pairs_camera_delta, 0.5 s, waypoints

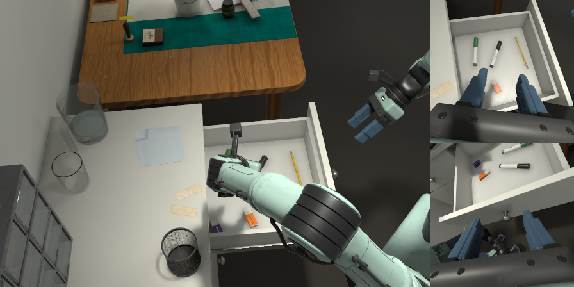R 386 -36 1351, -65 64 42, -3 -57 82, 66. L 75 55 1194, 25 -2 97, 95 22 -24, 49. Camera 1272, -7 -60 -80

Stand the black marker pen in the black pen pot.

R: position x=+1 y=-4 z=-3 rotation rx=+0.2 ry=-0.1 rz=-0.2 | L: position x=+2 y=+14 z=+133 rotation rx=-1.0 ry=+4.7 rz=+7.4
